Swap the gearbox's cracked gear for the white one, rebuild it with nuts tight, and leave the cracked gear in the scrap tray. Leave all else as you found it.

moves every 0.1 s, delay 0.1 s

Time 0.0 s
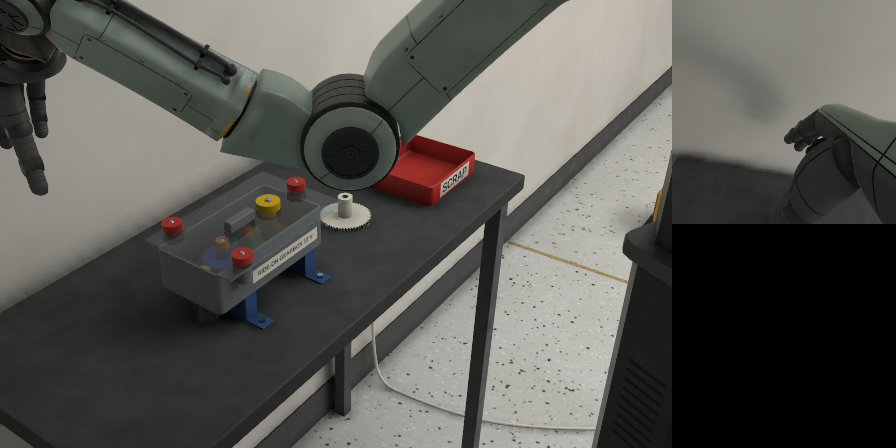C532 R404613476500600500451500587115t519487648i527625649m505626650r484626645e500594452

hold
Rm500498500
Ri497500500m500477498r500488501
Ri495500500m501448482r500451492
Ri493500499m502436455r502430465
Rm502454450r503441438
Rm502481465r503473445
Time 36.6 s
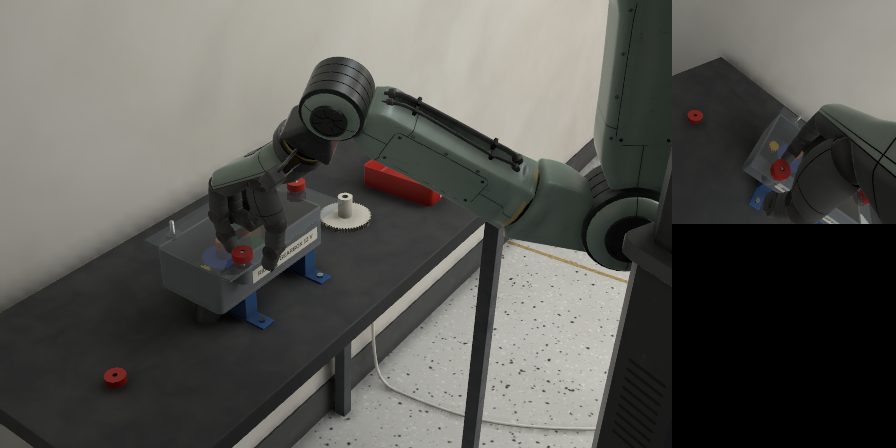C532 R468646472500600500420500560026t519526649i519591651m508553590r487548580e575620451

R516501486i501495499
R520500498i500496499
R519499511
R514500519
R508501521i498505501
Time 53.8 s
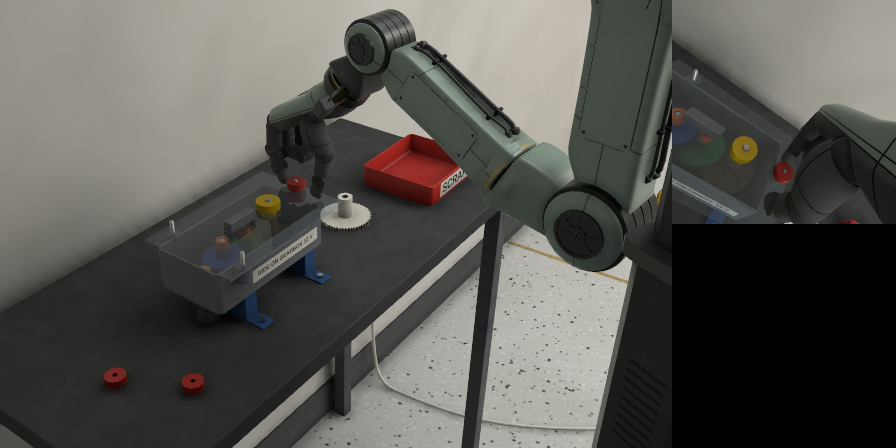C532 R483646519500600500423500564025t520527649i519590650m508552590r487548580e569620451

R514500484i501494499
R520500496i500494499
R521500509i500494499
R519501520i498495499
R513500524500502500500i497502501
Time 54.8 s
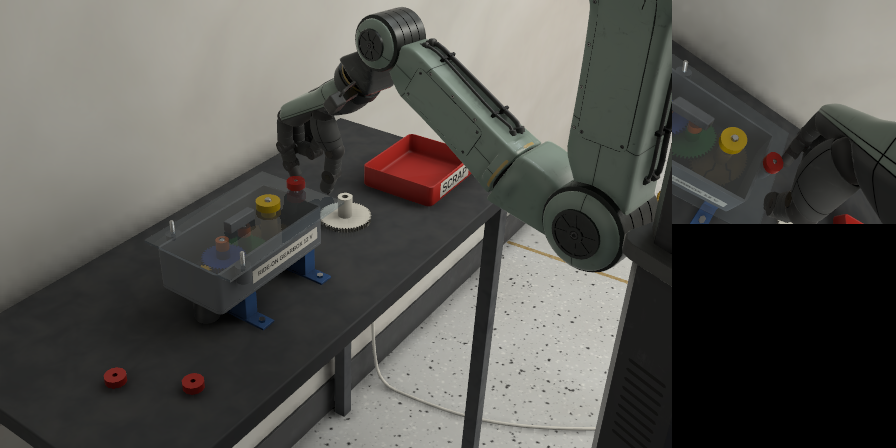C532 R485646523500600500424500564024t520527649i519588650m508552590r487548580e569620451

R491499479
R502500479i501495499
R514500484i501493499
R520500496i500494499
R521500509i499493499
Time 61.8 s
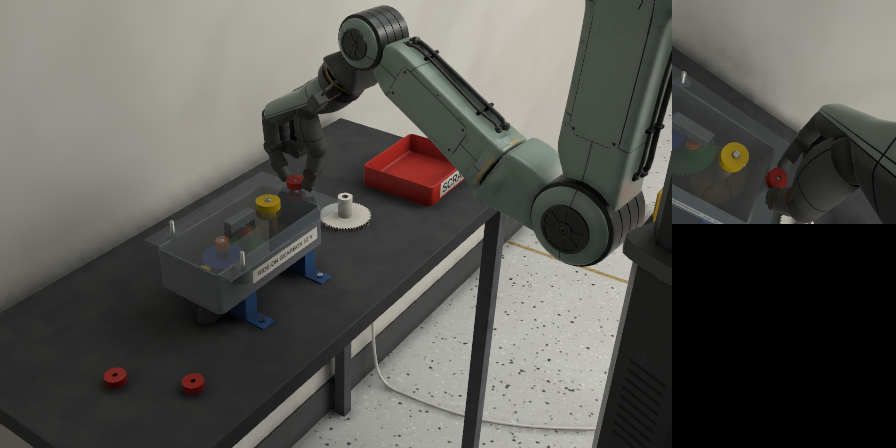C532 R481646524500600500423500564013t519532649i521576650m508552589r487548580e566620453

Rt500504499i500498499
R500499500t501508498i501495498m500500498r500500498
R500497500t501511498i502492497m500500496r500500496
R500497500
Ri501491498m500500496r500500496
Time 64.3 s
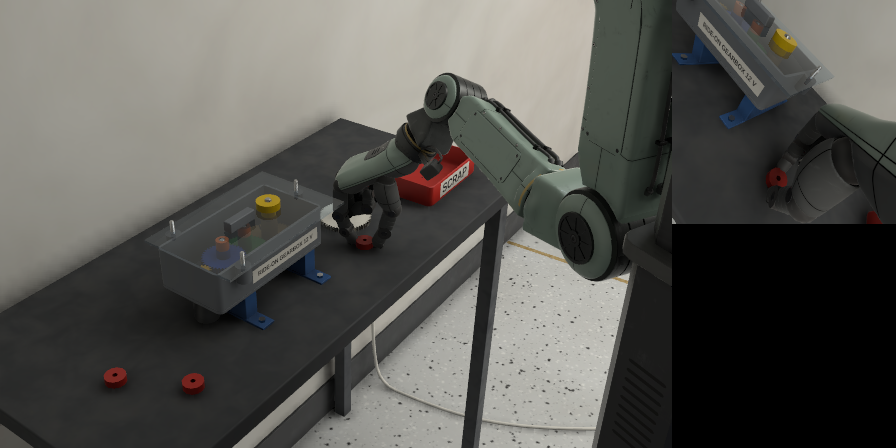C532 R507675528500600501404500529011t520534649i521574650m508554576r486551567e571620444

hold
hold
Rt500505499i500496499
Rt499500500i500499500
Rt500499500i500501500
hold
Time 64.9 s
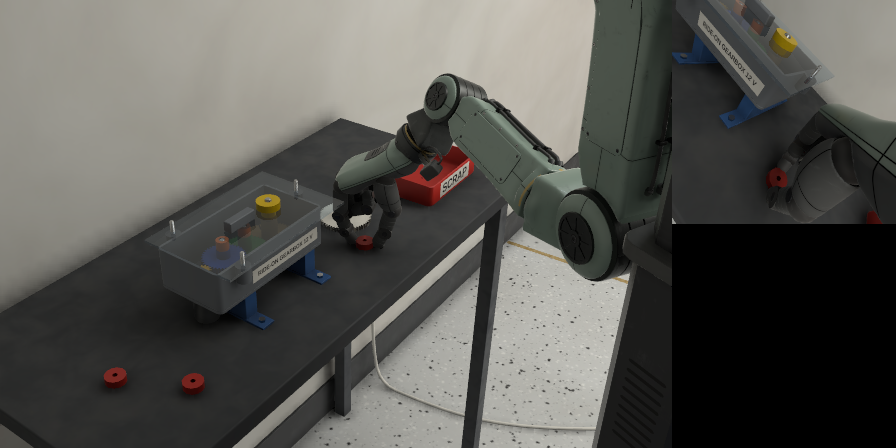C532 R507675528500600501404500529012t519533649i521575650m508554576r486551567e571620444

Rt501499500i500501500
Ri500501500
Rt500495500i499505500m500500501r500500501
Rt500493500i499509500m500501504r500498506
Rm500498508r500499506
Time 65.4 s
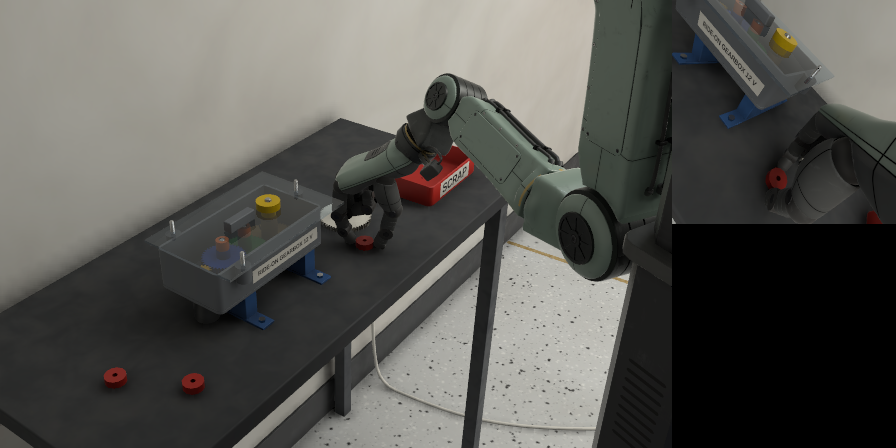C532 R507675528500600501404500529018t520530649i520579650m508554576r486551568e571620444

Rt500498500m500498509r500499506
Rm500499507r500499506
Rm500501504r500499505
R500495500m500500503r500499504
R500487500
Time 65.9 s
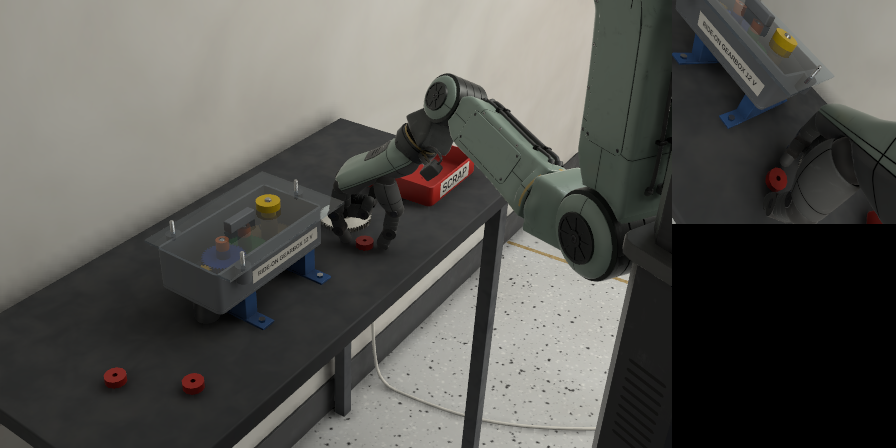C532 R507675528500600501404500529024t520526649i520586650m508553587r487549578e571620444

R499478500500501500500m500500502
R499470499499502500500
R498462498499503500500
R496455498500505500500
R492452495500507500500
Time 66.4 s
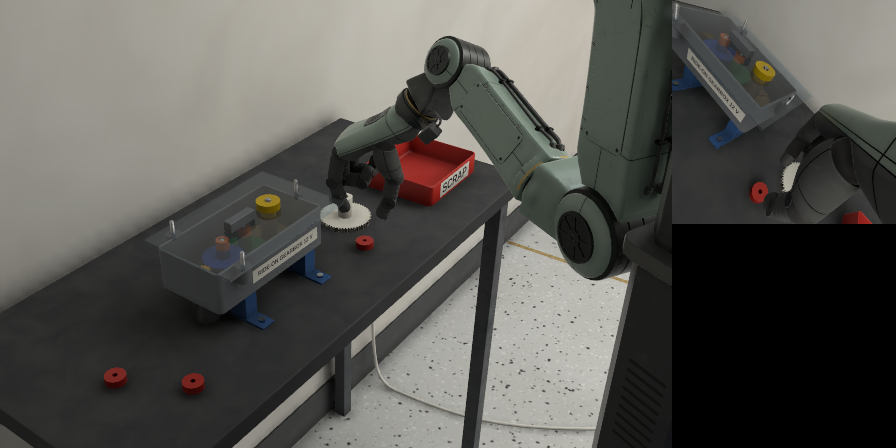C532 R506659527500600500406500533024t520526649i520586650m508553589r487548579e571620445

R487453492500507500500
R478463487499507499500
R468479481499507499500
R461491477500507500500
R460498475500507501500
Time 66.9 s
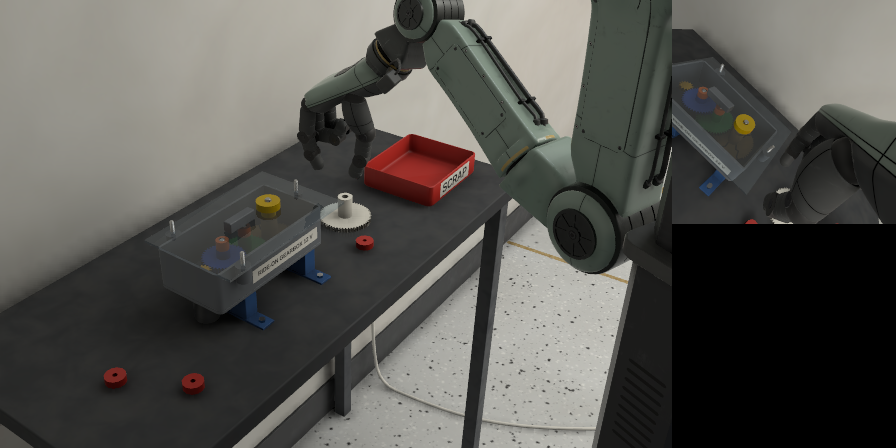C532 R492639519501600500412501548024t520526649i520586650m508553589r487548579e570620449

R460501475500506501500
R459502475500506501500
R459502476500506501500
R463506477499506501500
R470510481499505501500
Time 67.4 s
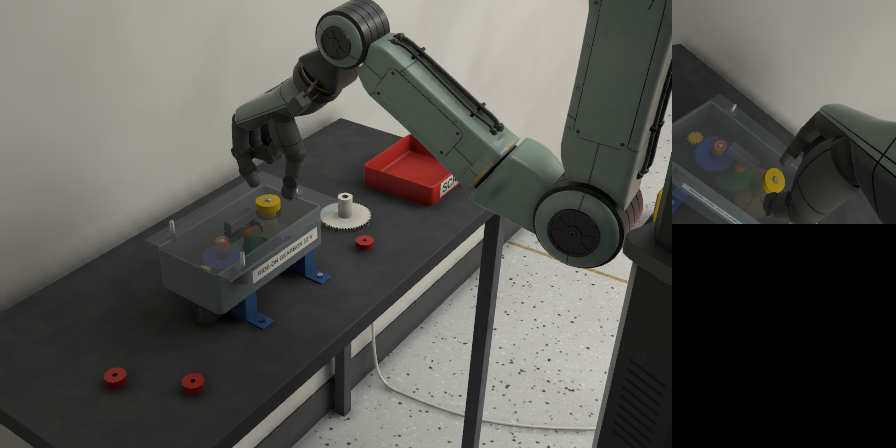C532 R471640507501600501418500557024t520526649i520586650m508553589r487548579e566620453

R484514490
R495515498
R501509500
R501503500500500500500
hold
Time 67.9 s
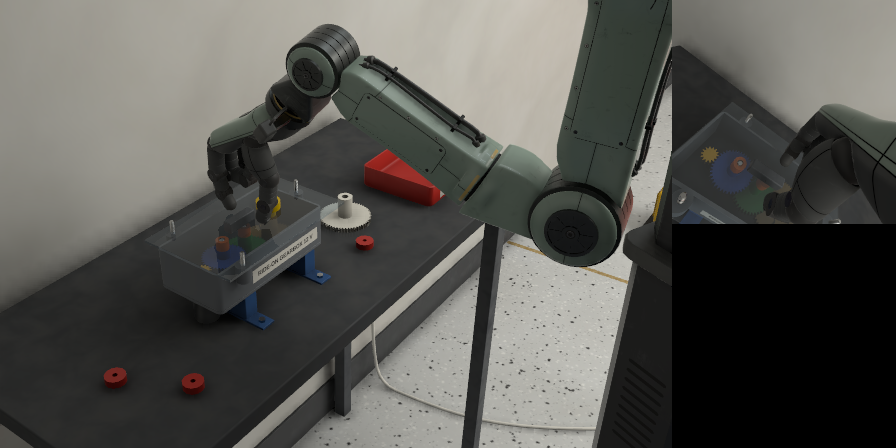C532 R465646503500600500420500560024t520526649i520586650m508553589r487548579e564620453

R500500500
Rt500502500i500496500
R501501500t500505500i501494500
R501502500t500505500i501493500
R500502500t500505500i501493500
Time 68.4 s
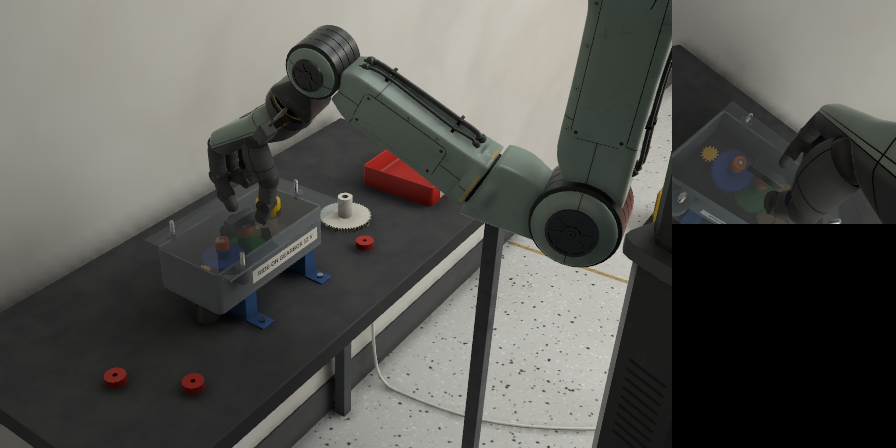C532 R465646503500600500420500560019t520529649i521581650m508553589r487548579e564620453

Rt500504500i500494500
Rt499504500i500494500
Rt499504500i500494500
Rt500505500i501494500
Rt500505500i501493500
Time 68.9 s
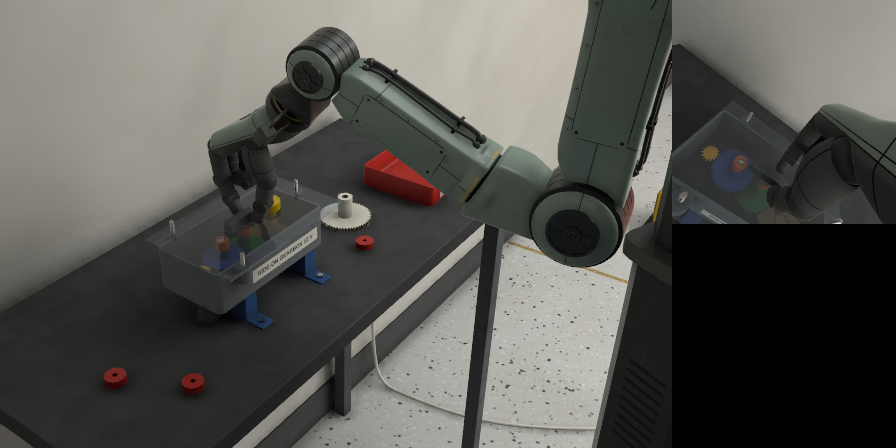C532 R465647503500600500420500560006t519536649i521571651m508553589r487548579e564620453

Rt500505500i501494500
Rt500502500i500498499
Rt501507498i501491497m500500499r500500499
Rt502514495i503484494m500500496r500500496
Rt502519493i504479492
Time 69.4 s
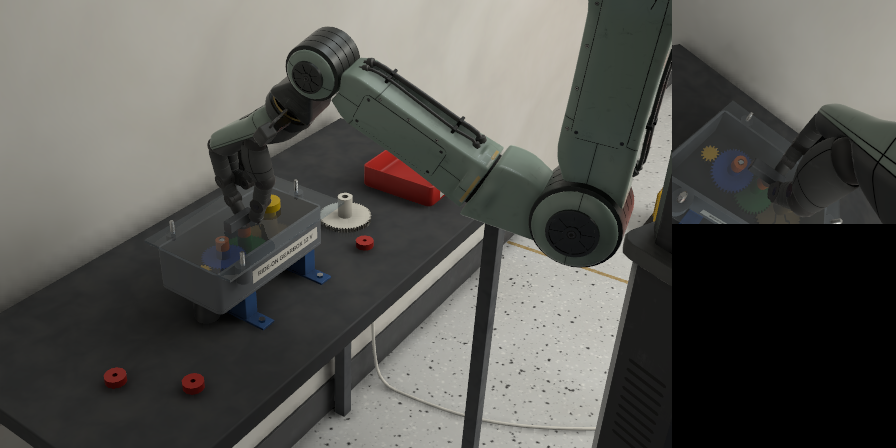C532 R465647503500600500420500560002t520539649i522568651m508553589r487548579e564620453

Rm500500496r500500496
Rt502519494m500500496r500500497
Rt501519494m500500496r500500497
Rm500500496r500501497
R500497500
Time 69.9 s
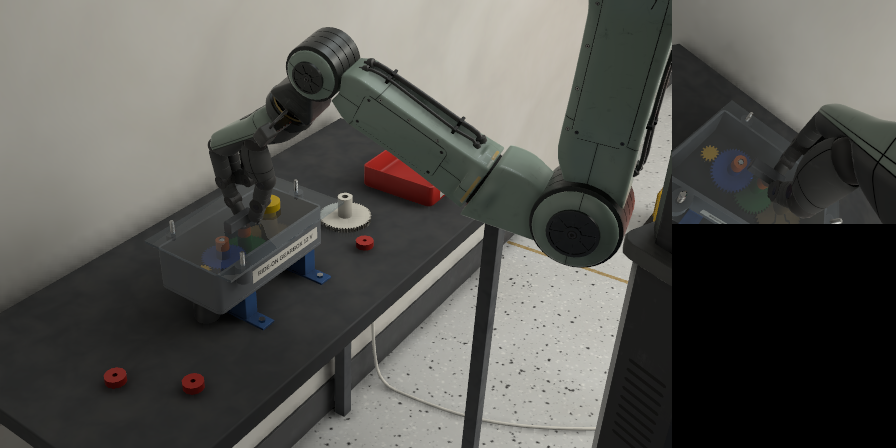C532 R465647503500600500420500560001t520540648i523567651m508553581r487549572e565620453

R500489500m500500497r500501497
R500480500m500500497r500501497
R499472499
R495469497m500501497r500501498
R482478491
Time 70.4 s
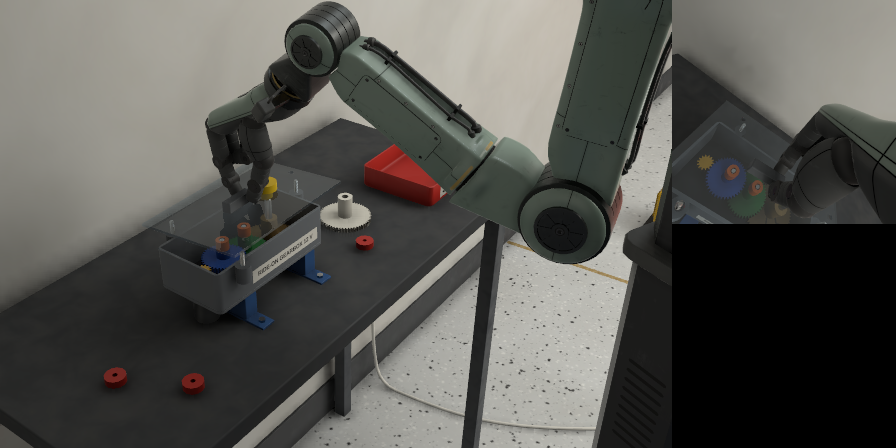C532 R464636502500600500420500560001t518540648i523567651m508553577r487551568e560620456

R467490484t505518494r500501499
R457498479
R452501476
R452501476
R452501476
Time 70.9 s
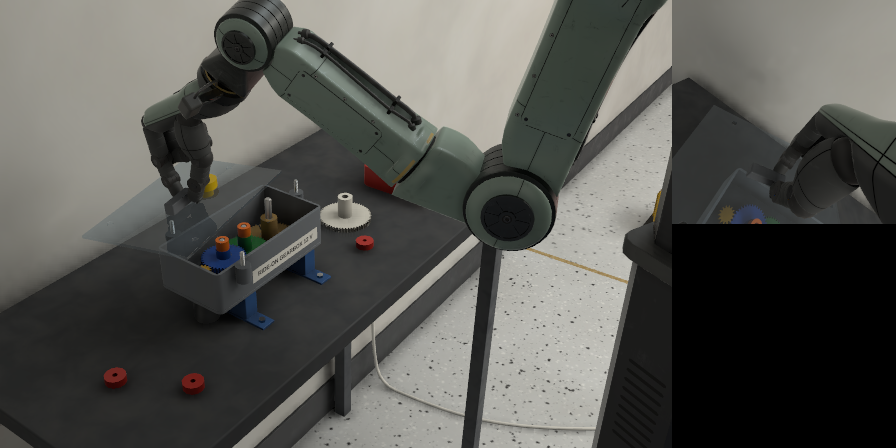C532 R444634492501600500420501560001t518540648i523567651m508554575r487551568e546617458

R452502476
R452502476
R451502476t506519494
R451502476
R452502476
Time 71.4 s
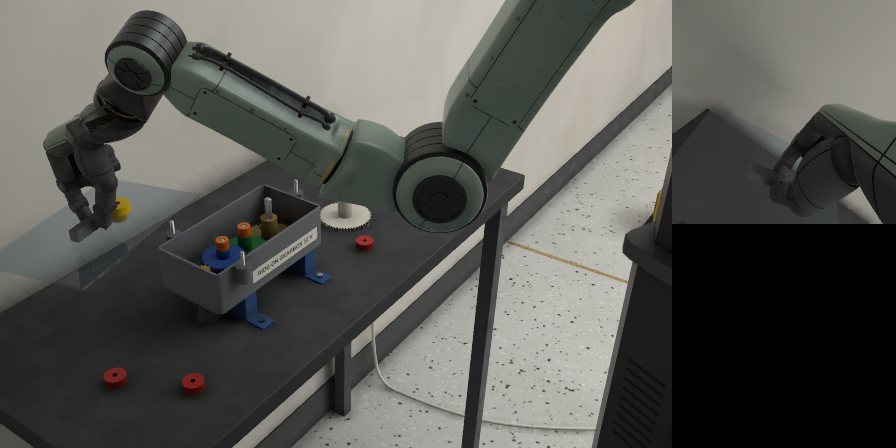C532 R417635479501600500420501560001t518540648i523567651m508554575r487551568e525610457

R455505477
R463519482
R475535488
R488546495
R497551499
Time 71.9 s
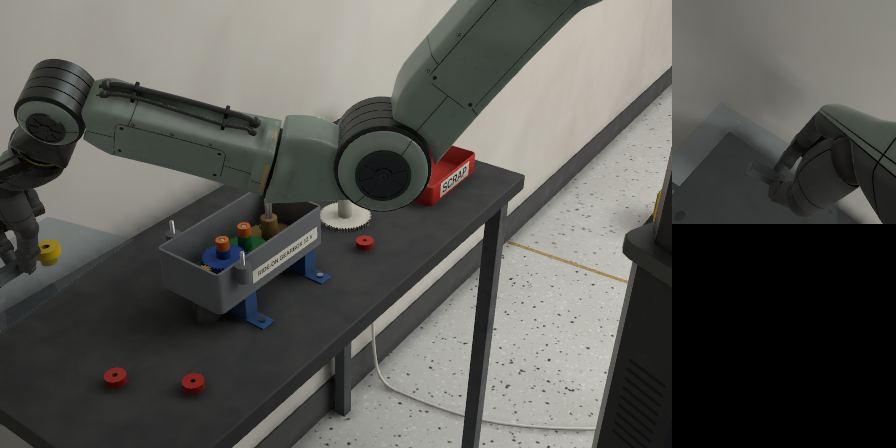C532 R396650469501600500420501560001t519540648i523567651m508554575r487551568e508601453

R502551501
R502546501
R501534501t506519494
R501523501
R501515502
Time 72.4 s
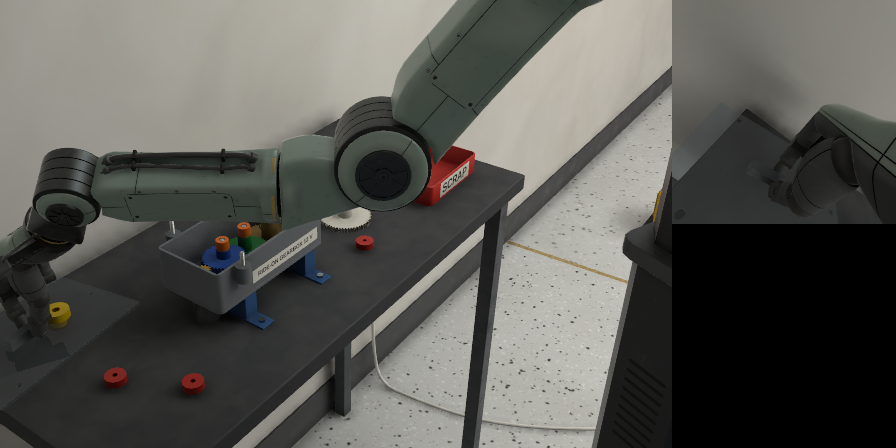C532 R396670469501600500420501560001t520540648i523567651m508554575r487551568e508601453

R501510501
hold
R501501500
hold
hold
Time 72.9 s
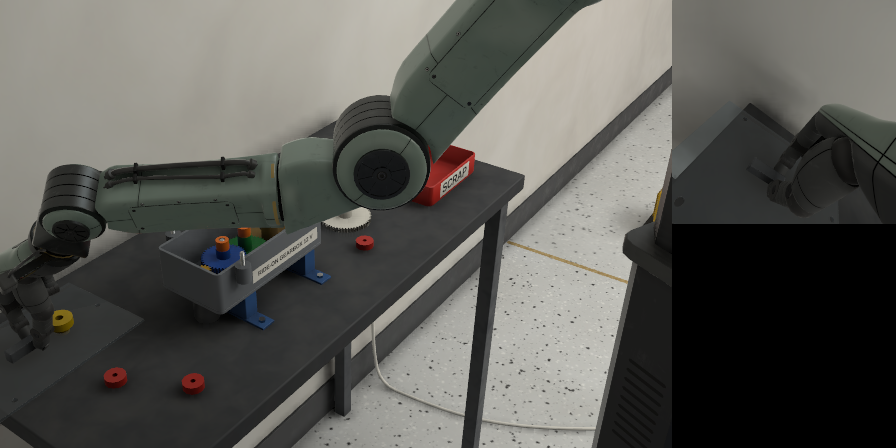C532 R396674469500600500420500560001t521540648i523567651m508554575r487551568e508601453

Rt503514496i501486495
Rt501504499i500496499
Rt500499500i500501500
R500500500
Ri500501500
Rt501500500
Rt501497500i500503500
Rt500493500i499510499m500499505r500498504
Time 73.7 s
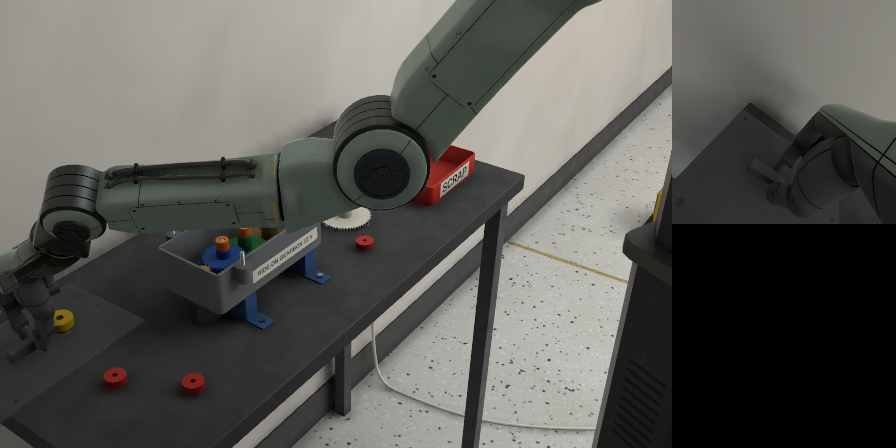C532 R397674469500600500420500560005t521537649i523569651m508554575r487551568e508601453

Rt499490500i498512499m500499507r500499506
Ri497510500m500500507r500499506
Rt499497500i498505500m500500507r500499507
Rt499501500m500499506r500499506
R500498500t499502500r500499504
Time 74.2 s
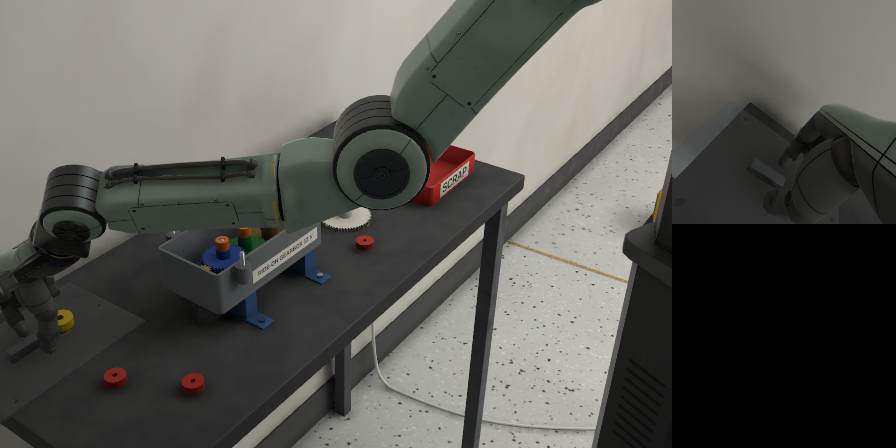C532 R397674469500600500420500560021t520528649i520582650m508553584r487550575e508601453

R500490500m500500503r500499502
R502481501
R507473503r500500501
R513470505
R522472508
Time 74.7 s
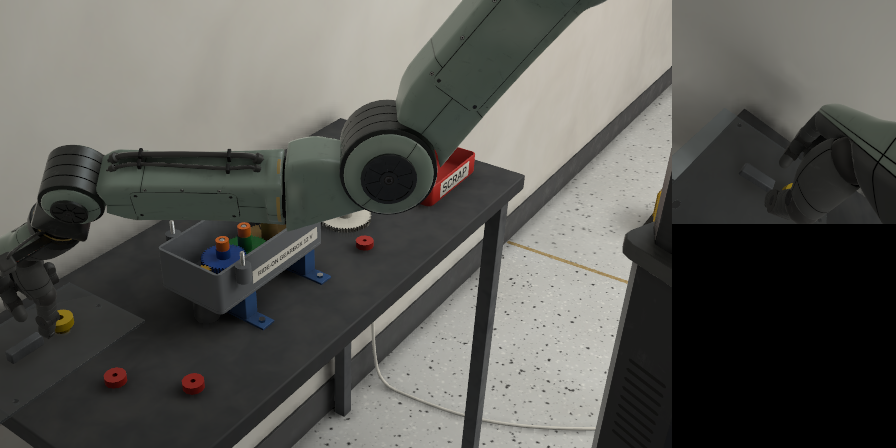C532 R399665470500600500420500560019t519530649i520582650m508552589r487548580e513604453

R530474512
R536473514
R539470516
R541470516
R541471516
